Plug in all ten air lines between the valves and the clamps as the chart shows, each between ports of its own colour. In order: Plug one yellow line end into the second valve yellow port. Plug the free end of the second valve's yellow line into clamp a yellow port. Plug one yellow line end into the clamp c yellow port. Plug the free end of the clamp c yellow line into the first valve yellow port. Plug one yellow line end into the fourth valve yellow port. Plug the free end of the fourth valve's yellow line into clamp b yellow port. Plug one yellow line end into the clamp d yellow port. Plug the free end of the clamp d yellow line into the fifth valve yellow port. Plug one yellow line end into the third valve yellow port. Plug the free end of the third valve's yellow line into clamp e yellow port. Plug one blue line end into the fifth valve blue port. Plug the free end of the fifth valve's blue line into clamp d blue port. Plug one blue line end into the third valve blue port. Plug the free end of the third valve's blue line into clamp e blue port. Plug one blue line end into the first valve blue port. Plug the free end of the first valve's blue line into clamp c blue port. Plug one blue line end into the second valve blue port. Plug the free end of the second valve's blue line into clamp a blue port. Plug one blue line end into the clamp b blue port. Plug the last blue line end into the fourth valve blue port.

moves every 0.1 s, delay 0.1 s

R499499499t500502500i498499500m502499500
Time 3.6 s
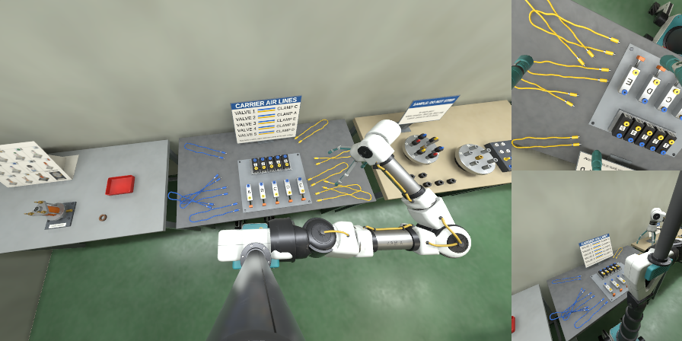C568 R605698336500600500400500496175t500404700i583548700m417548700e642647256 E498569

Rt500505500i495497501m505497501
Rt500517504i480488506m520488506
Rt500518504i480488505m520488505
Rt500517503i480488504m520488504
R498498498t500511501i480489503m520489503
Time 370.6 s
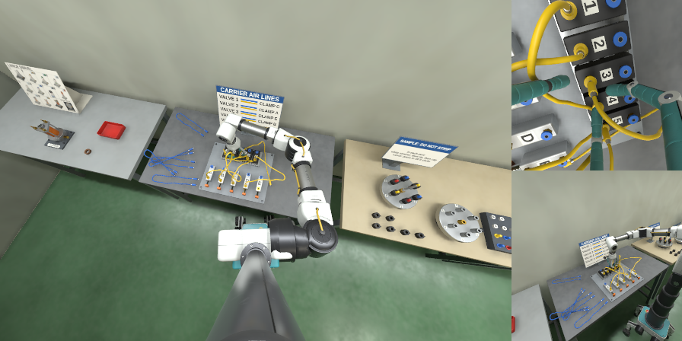C568 R473756384513599509583484553045t500454699i518510699m483510699e547675347 E498569

hold
R500499499498500503500
hold
hold
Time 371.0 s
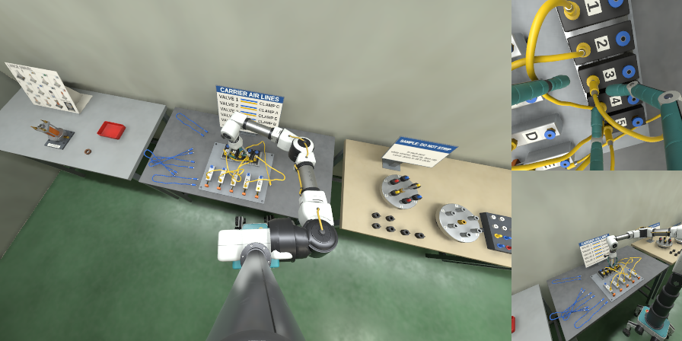C568 R473756384508600505584490553045t500454699i518510699m483510699e549676347 E498569

hold
hold
hold
R499500499
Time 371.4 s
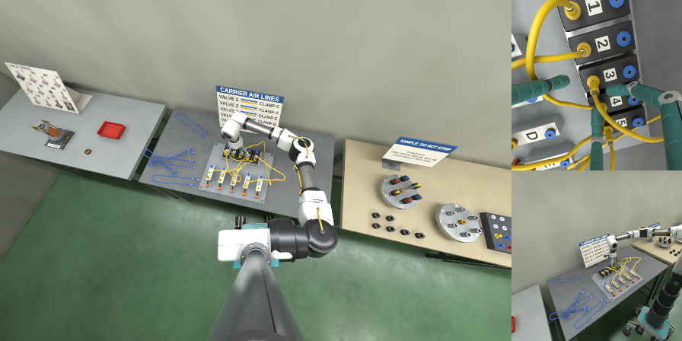C568 R473756384508600505584490554045t500454699i518510699m483510699e550676347 E498569

hold
hold
Rt500509500
Rt500508500
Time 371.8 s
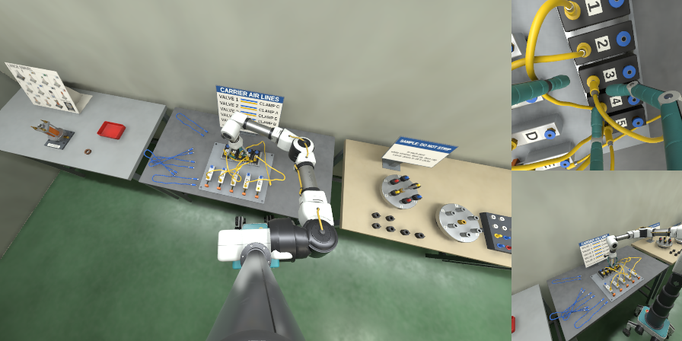C568 R473756384508600505584490554043t500456699i518510699m483510699e549677347 E498569

Rt500508500
Rt500507500
Rt500507500
Rt500507500
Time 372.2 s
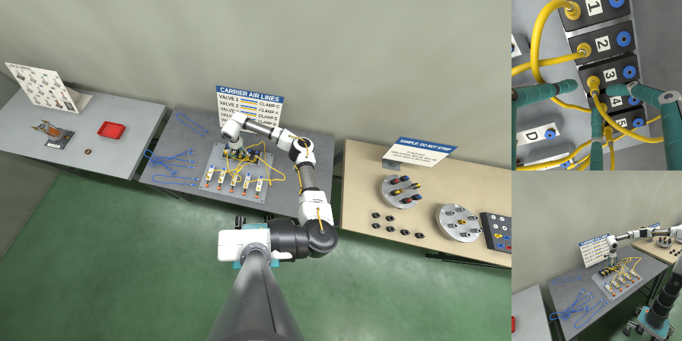C568 R473756384508600505584490554036t500466699i518510699m483510699e549677347 E498569

Rt500507500
Rt500506500
hold
hold
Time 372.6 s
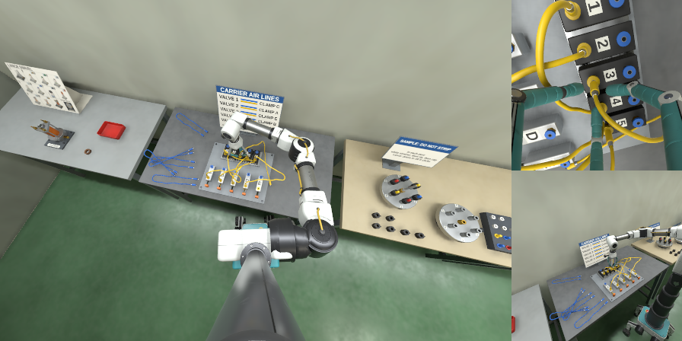C568 R473756384508600505584490553030t500475699i518510699m483510699e550677347 E498569

hold
Rt500504501i496497501m504498501
hold
Rt500505501i496497501m505497501
Rt500506500i494497500m506496500
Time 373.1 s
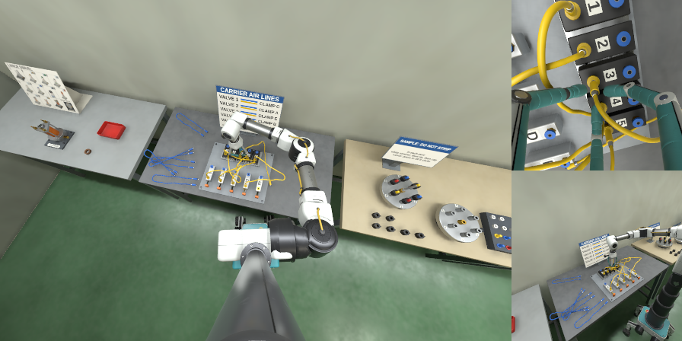C568 R473756384508600505584490553021t500480700i514508700m487508700e550677347 E498569

Rt500507500i493497500m507496500
Rt500507499i493496499m505497499
hold
hold
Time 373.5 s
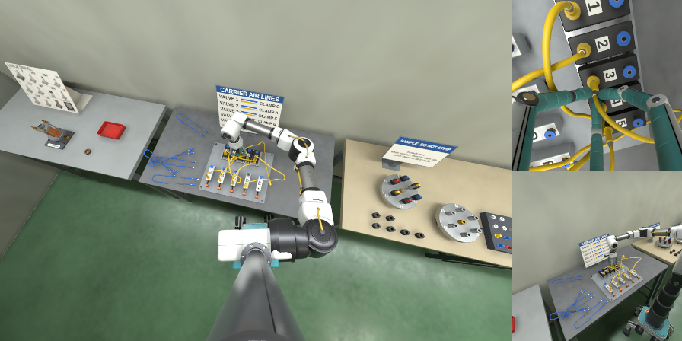C568 R473756384508600505584490553005t500488700i507504700m494504700e550677347 E498569

Ri498498499
Ri497497499
Ri496496499
Ri495496498
